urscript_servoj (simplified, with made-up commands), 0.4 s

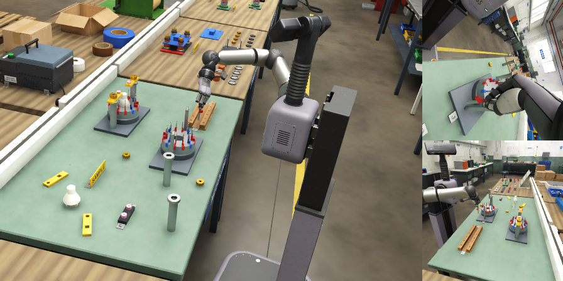R joints 117 58 72 108 -40 -67 -82, 424 -80 154, 20 16 -97, -46 89 5, 0, tips 13 32 105, 14 45 106, 5 37 61, -9 34 54. Torso joints 721. Base. Camera -157 1504 1000, 27 -82 -51, -92 -37 11
servoj([2.0335, 1.0200, 1.2614, 1.8825, -0.7009, -1.1631, -1.4324])
rq_move(255)
set_thumb([0.013, 0.032, 0.105])
set_index([0.014, 0.045, 0.106])
set_middle([0.005, 0.037, 0.061])
set_ring([-0.009, 0.034, 0.054])
set_torso([0.721])
set_base([0.000, 0.000, 0.0000])

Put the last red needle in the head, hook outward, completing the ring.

servoj([1.9985, 0.7509, 1.3268, 1.8680, -0.6673, -1.0305, -1.3289])
set_thumb([0.013, 0.034, 0.104])
set_index([0.014, 0.043, 0.105])
set_middle([0.005, 0.037, 0.062])
set_ring([-0.009, 0.034, 0.055])
